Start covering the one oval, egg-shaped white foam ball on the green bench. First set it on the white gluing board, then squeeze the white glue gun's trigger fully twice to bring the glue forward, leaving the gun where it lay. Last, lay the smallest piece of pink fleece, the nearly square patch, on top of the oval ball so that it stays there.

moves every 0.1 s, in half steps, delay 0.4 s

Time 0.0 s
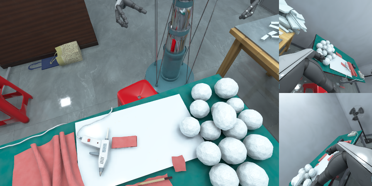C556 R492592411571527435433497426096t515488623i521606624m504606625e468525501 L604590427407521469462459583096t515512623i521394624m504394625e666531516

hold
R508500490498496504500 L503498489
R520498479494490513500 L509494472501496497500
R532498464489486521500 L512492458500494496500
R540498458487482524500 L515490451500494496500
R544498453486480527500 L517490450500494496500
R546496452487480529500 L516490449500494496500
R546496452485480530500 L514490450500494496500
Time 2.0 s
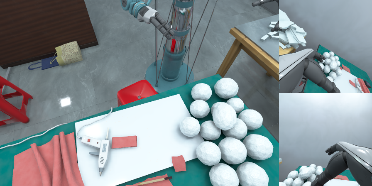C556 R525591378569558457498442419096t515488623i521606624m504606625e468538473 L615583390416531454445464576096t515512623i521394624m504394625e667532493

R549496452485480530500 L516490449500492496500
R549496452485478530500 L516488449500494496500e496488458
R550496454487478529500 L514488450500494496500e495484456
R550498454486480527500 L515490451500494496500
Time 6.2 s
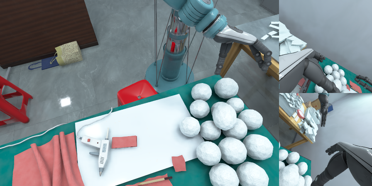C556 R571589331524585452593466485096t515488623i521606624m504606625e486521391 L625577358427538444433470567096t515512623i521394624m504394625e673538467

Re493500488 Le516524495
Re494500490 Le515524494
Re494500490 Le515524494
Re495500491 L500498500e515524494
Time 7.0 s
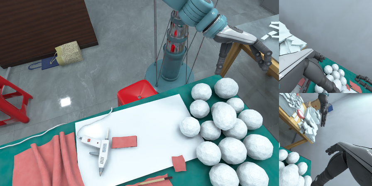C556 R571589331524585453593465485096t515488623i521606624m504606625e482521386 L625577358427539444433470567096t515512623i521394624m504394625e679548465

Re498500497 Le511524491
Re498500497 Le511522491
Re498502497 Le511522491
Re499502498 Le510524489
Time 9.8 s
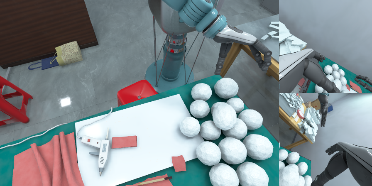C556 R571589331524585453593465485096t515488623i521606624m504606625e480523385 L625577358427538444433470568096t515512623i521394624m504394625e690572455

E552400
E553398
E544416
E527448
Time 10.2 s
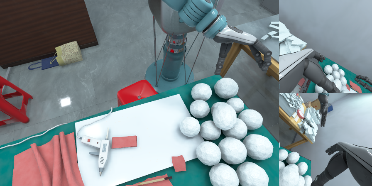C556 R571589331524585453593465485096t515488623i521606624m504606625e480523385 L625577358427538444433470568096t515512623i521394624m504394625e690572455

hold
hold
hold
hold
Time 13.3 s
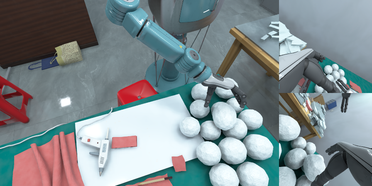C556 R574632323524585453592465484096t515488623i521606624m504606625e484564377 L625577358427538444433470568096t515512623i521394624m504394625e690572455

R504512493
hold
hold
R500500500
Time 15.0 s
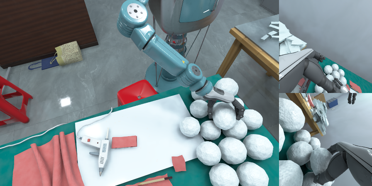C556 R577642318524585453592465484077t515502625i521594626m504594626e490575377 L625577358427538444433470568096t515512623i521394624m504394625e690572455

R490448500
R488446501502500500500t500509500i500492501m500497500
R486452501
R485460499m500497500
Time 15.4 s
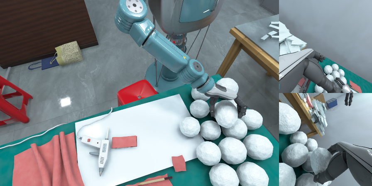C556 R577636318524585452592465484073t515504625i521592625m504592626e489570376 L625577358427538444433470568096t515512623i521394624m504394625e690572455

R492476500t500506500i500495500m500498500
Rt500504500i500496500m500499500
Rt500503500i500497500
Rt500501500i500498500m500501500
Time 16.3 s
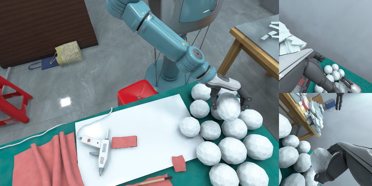C556 R573623318524585453592465483069t515505625i521590626m504590626e485556376 L625577358427538444433470568096t515512623i521394624m504394625e690572455

R441502504501536498500i501500500
R441502504502536500500t500501500i501498500
R441504504502536500500t500503500m500499500
R441504502500536500500t500504500i500497500e471512515
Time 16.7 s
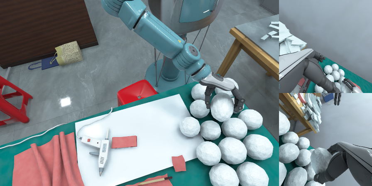C556 R566624318517585450589465470071t516505625i520590626m504591626e481555377 L625577358427538444433470568096t515512623i521394624m504394625e690572455

R439504502500538500500t500503500e469518518
R439504502502538500500i499498500e477512514
R441502502502536500500t501501500e484504510
R443506501500536500500i500499500e489502507
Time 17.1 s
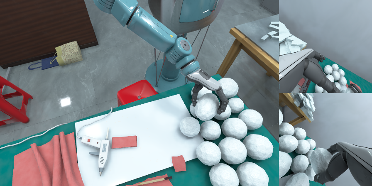C556 R554624319505585448577464448071t515504625i521590625m504591626e475554381 L625577358427538444433470568096t515512623i521394624m504394625e690572455

R443510501500536500500
R443514503502536500500t500501500
R443520501502538500500
R445526501500536500500m500501500
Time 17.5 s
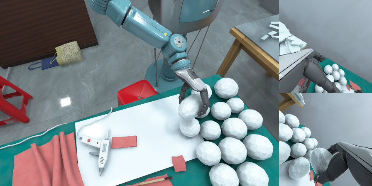C556 R540625319491586449560464428070t515505624i521590625m504590626e470556384 L625577358427538444433470568096t515512623i521394624m504394625e690572455

R449534500500534500500
R451544500500530500500
R455556501500522500500e511522495
R459562502500516500500
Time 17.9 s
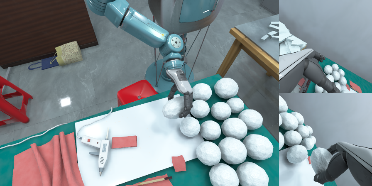C556 R527628320478586454538465415071t516504624i521590625m504590626e468558385 L625577358427538444433470568096t515512623i521394624m504394625e690572455

R469562501500514500500
R480558501500512500500t500501500
R488550501500508500500
R492540500500508500500
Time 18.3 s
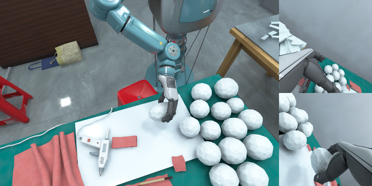C556 R516637320469586460519464408071t515504624i521590625m504591626e469563384 L625577358427538444433470568096t515512623i521394624m504394625e690572455

R496530499500506500500
R496522499500504500500
R498512500
R500504500
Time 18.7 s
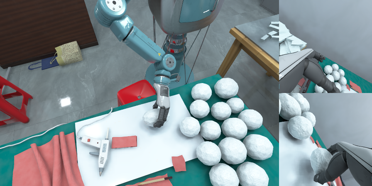C556 R511649321466586463511464407071t515504624i521590625m504591626e472569384 L625577358427538444433470568096t515512623i521394624m504394625e690572455

Rt500501500
hold
Ri500499500
Rt500501500i500499500
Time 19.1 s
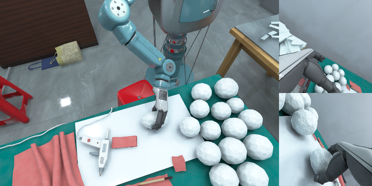C556 R510654321465586464508464407071t515504624i521590625m504591626e475572383 L625577358427538444433470568096t515512623i521394624m504394625e690572455

Rt500499500i500501500
Ri500502500m500502500
Rt500498500i500503500m500503500
Rt500497500i500503500m500504500
Rt500493500i500505500m500506500
Rt500490500i500507500m500509500
Ri500507500m500506500
hold
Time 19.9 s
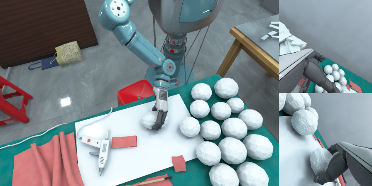C556 R510654321465586464508464407075t515502624i521593625m504593626e475572383 L625577358427538444433470568096t515512623i521394624m504394625e690572455

hold
hold
hold
hold
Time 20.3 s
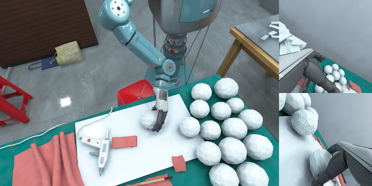C556 R510654321465586464508464407094t515492624i522601625m504601626e475572383 L625577358427538444433470568096t515512623i521394624m504394625e690572455

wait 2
R500498502e503492497
R505486505
R511470510
R509456512
R505442513501500498500
R486428501504502491500
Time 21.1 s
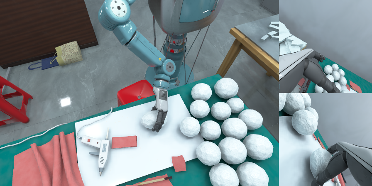C556 R510654321465586464508464407095t515492624i521602625m504601626e475572383 L625577358427538444433470568096t515512623i521394624m504394625e690572455

R460422489505502485500
R437432476507504478500e429454548
R419448470508504475500e433464555
R410466468509504471500e438478560
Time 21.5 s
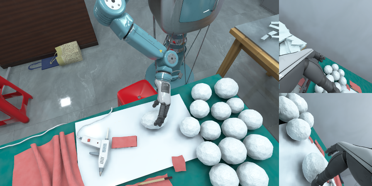C556 R511643323466587465507465407095t515492624i521602625m504601626e471567384 L625577358427538444433470568096t515512623i521394624m504394625e690572455

R408480467509504469500
R410492468509504469500
R416494469509504471500
R424496473508504473500
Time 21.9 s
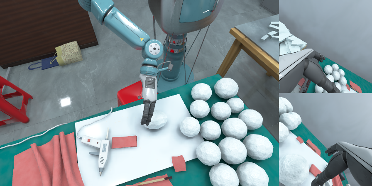C556 R498631318480593470499470405095t515492624i521602625m504601626e457559394 L625577358427538444433470568096t515512623i521394624m504394625e690572455

R433498477507504476500
R442498481505504478500
R453498483504502483500
R472498488
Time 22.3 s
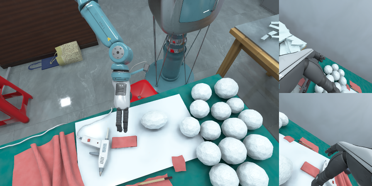C556 R480629312501598478491478403095t515492624i521602625m504601626e449557403 L625577358427538444433470568096t515512623i521394624m504394625e690572455

R491498496501500498500
R500500500
hold
hold
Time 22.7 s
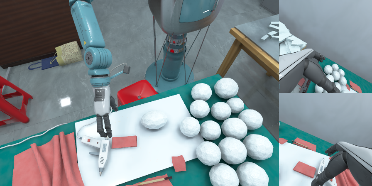C556 R469628308514597481486483402095t515492624i521602625m504601626e448557405 L625577358427538444433470568096t515512623i521394624m504394625e690572455

R500500500
Re499500502 L500498500e501502498
R500498500e497506503 Le503506495
Re494512508 Le502510493
Re494518508 Le504510491
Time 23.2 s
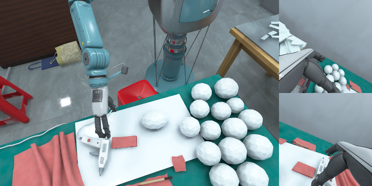C556 R468628308515597482486484402095t515492624i521602625m504601626e448556405 L625577358427538444433470568096t515512623i521394624m504394625e690572455

Re492522510 Le504512491
R500498500e490526511 L500498500e505516488
Re490528511 Le505516486
Re491534513 Le506520484
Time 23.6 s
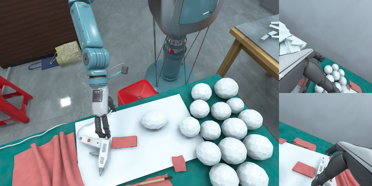C556 R469628308514597482486484402095t515492624i521602625m504601626e447558405 L625577358427538444433470568096t515512623i521394624m504394625e690573454

Re493538512 Le506520482
Re493542512 Le506522480
Re492544510 Le506522480
R500498500e494546510 L499498502e505522478
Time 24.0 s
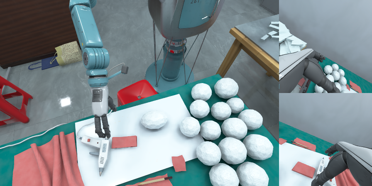C556 R469628308514597481486484402095t515492624i521602625m504601626e446563407 L625577358427538444433470568096t515512623i521394624m504394625e691576451

Re496548507 Le505524476
R500498500500500498500e496548507 Le505524476
Re497546505 Le505522476
Re499546502 Le505520476
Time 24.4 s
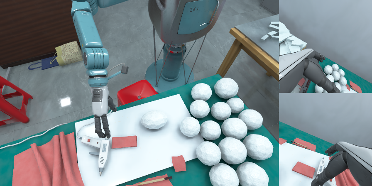C556 R468628308514597482486484402095t515492624i521602625m504601626e444572409 L625577358427539444433470568096t515512623i521394624m504394625e692581447

Re500546500 Le504522474
R500500500e500548498 Le502522473
Re501546498 Le502522473
Re503546495 L500500500e502520473
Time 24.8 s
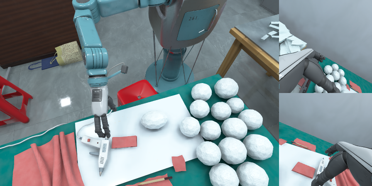C556 R468628308515597481486483402095t515492624i521602625m504601626e443582411 L625577359427538444433470568096t515512623i521394624m504394625e693586442

Re502548493 Le502520473
Re502544493 Le500518475
R500500500e502536493 L500500500e499516478
Re502530493 Le500512482
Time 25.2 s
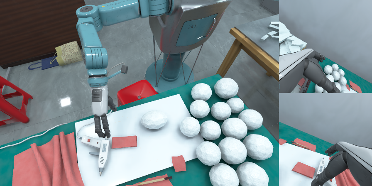C556 R468628308515597481486483402095t515492624i521602625m504601626e443592410 L625577359427539444433470568096t515512623i521394624m504394625e694591437

Re502526493 L500502498e500512484
Re502524493 Le501510485
R500502500 L500502500
Re503514495 Le500508492
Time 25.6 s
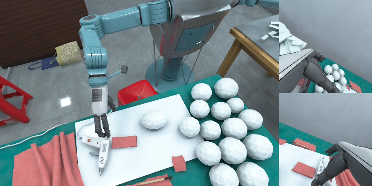C556 R468628308515597481486483402095t515492624i521602625m504601626e444601409 L625577359427539444433470568096t515512623i521394624m504394625e694594431

L500502500
hold
hold
R500502500
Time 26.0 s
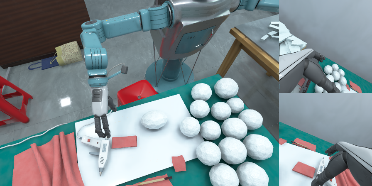C556 R469628308515597481486483402095t515492624i521602625m504601626e444606408 L625577358427538444433470568096t515512623i521394624m504394625e694596428

hold
hold
hold
R477510491502502493500t500505500i500494500m500496499
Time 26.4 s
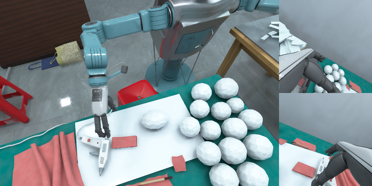C556 R468628308515597481486483402095t515492624i521602625m504601626e444607408 L625577359427538444433470568096t515512623i521394624m504394625e694597428

R455520482505502485500
R437526476507504480500t500504500m500496500
R432526475507504478500t500504500i500497500m500495501
R434526475507504478500m500498500
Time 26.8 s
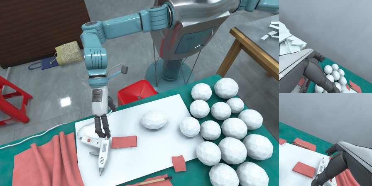C556 R468628308516597481486484402094t515492624i521601625m504601626e444607408 L625577358427538444433470568096t515512623i521394624m504394625e694597428

R437526478506504480500t500507501i500495501m500497500
R445522478504504483500t499500500i500499500m500500499
R452520481505502485500t500503500i500498500m500499500
R459518485505502486500t500499499i500501499
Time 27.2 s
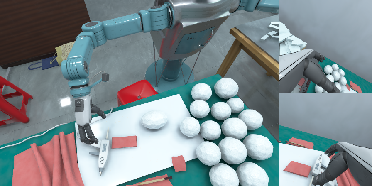C556 R455634303530594486481491402082t515498625i521595625m504595626e445606405 L625577358427538444433470568096t515512623i521394624m504394625e694597428

R466514488503502489500t500502500i500499500m500498500
R480508493t500498500i500502500m500499500
hold
R498500500500502500500
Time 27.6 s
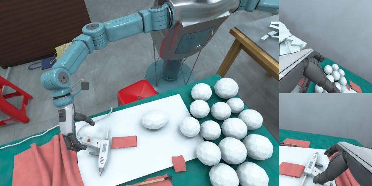C556 R445638299542590489479498402076t515502625i521592626m504594625e448604398 L625577358427538444433470568096t515512623i521394624m504394625e694597428

hold
hold
hold
R503526497
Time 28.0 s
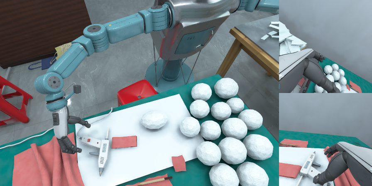C556 R441639298545589490478500402078t515500625i521593626m504593625e451603392 L625577358427538444433470568096t515512623i521394624m504394625e694597428

R507550494
R513564493
R517562494
R519554495
R519546495
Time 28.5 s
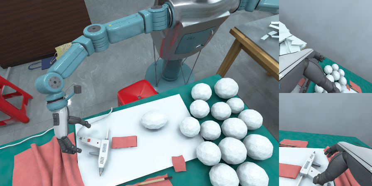C556 R442641298545588489478500403078t515500625i521593626m504593625e450603393 L625577358427538444433470568096t515512623i521394624m504394625e694597428

R516534496
R512524497
R508512498
hold
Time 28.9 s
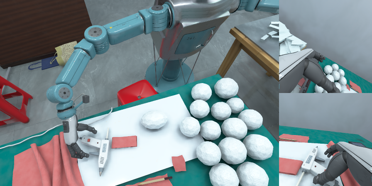C556 R445654296545588490478500403078t515500625i521593626m504593625e451605392 L625577358427538444433470568096t515512623i521394624m504394625e694597428

hold
hold
Rt500504500i500496500m500495500
hold
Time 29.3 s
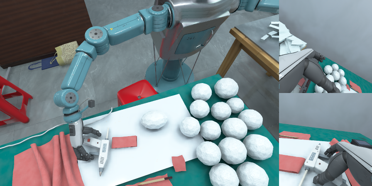C556 R447659296545588490478500403078t515500625i521593626m504593625e451606392 L625577358427538444433470568096t515512623i521394624m504394625e694597428

Ri500496500m500495500
Rt500503500i500496500m500495500
Rt500504500i500496500m500495500
Ri500496500m500501500
R500502500t500504500i500496500m500502500
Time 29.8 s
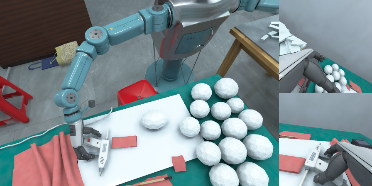C556 R448659296545588490478500403071t515503625i521590626m504589625e451606392 L625577358427538444433470568096t515512623i521394624m504394625e694597428

Rt500503500i500496500m500502500
Rt500504500i500501500
Rt500504500
Rt500504500
Rt500504500
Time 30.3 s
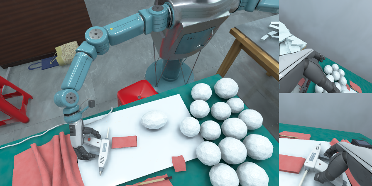C556 R448659296545588490478500403064t515507625i521585626m504587625e451606392 L625577358427538444433470568096t515512623i521394624m504394625e694597428

Rt500505500i500496500m500498500
Rt501519497i499486499m500493499
Rt502532493i499477497m500488498
Rt503534491i499476496m500488498
Rt503533490i500474495m500485498
Rt503531490i500474495m500485498
